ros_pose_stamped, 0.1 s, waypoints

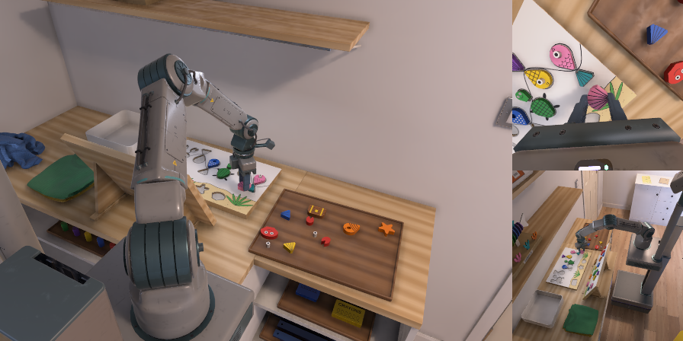R 611 130 79, 1 -1 -100, -70 -71 0, 36. Base. Camera -262 -325 861, 73 34 -59, 44 -90 2
pose: {position: {x: 0.6115, y: 0.1299, z: 0.0794}, orientation: {x: 0.925, y: -0.379, z: 0.004, w: 0.001}}
gripper: {position: 0.0361}
base: {forward: 0.0000, left: 0.0000, turn_left: 0.000}

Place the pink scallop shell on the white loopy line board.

pose: {position: {x: 0.5940, y: 0.1628, z: 0.0790}, orientation: {x: 0.827, y: -0.562, z: 0.001, w: -0.001}}
gripper: {position: 0.0264}
